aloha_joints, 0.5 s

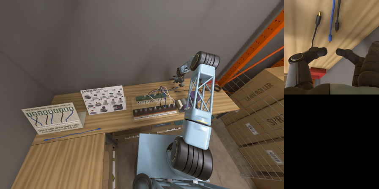R joints 16 65 7 74 150 -29 155, 907 -223 87, 22 -19 -96, 81 59 7, 24, tips 0 -25 158, 30 122 159, 0 22 160, -30 125 156. Torso joints 661. Base. Head 3 53. Camera 14 207 1005, 60 3 -80, 5 -100 0
[0.287, 1.139, 0.124, 1.295, 2.619, -0.499, 2.709, 0.16, 0.000, -0.025, 0.158, 0.030, 0.122, 0.159, 0.000, 0.022, 0.160, -0.030, 0.125, 0.156, 0.661, 0.000, 0.000, 0.000, 0.054, 0.925]

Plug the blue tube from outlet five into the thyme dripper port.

[0.280, 1.165, 0.116, 1.288, 2.614, -0.481, 2.720, 0.16, 0.000, -0.025, 0.158, 0.030, 0.126, 0.156, 0.000, 0.023, 0.160, -0.030, 0.125, 0.156, 0.661, 0.000, 0.000, 0.000, 0.054, 0.925]
